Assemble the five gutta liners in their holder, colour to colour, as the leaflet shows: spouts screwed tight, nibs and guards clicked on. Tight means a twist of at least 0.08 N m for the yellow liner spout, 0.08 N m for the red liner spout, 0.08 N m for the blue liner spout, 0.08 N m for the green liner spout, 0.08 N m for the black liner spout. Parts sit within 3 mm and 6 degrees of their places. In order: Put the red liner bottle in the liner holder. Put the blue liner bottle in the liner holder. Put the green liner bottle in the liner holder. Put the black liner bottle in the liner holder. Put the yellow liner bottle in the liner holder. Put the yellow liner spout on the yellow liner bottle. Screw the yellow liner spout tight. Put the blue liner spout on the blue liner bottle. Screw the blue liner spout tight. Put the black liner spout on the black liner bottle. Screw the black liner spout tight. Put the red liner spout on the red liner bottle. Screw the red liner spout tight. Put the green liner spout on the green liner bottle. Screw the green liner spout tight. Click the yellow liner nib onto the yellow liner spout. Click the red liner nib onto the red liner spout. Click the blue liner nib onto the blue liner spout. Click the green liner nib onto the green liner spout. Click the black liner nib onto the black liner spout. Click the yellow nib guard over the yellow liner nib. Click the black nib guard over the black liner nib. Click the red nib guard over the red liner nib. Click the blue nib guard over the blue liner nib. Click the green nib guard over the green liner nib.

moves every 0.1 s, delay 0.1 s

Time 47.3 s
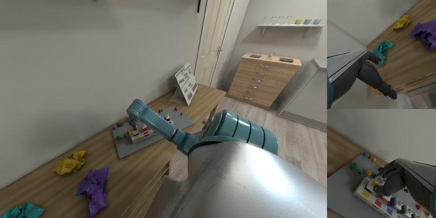C537 R458620362500600500450500586025t515526624i523567625m506567625e531606322 L415614227505600497587494450096t515512623i521394624m504394625e458616174 E440538

hold
hold
hold
hold
R500502499500499500500
R500504499
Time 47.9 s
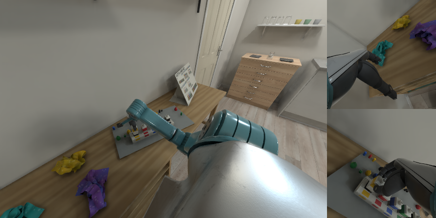C537 R458620362501600500450500586025t515526624i523567625m506567625e531606322 L415614227505600497587494450096t515512623i521394624m504394625e458616174 E440538

R500506499500499500500
R499507500
R499508500
R500510500
R500511499
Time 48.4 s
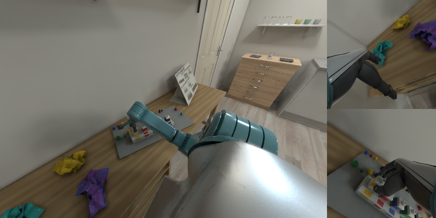C537 R458623362501600500449500586025t515526624i523567625m506567625e532607321 L415614227505600497587494450096t515512623i521394624m504394625e458616174 E440538

R500510499
R500506500
hold
hold
R500500500
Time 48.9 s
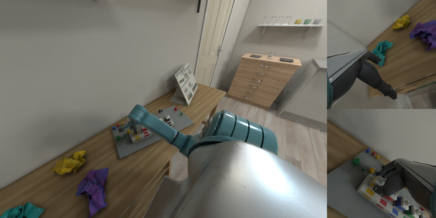C537 R458627362501600500449500586025t515526624i523567625m506567625e534607319 L415614227505600497587494450096t515512623i521394624m504394625e458616174 E440538

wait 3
Rt500506499i500497500m500498500
R500501500t500499500i500499500m500499500
Ri500501500m500501500
Rt500498500i500502500m500502500
Rt500498500i500503500m500503500
Rt500497500i500503500m500503500
Rt500497500i500503500m500503500
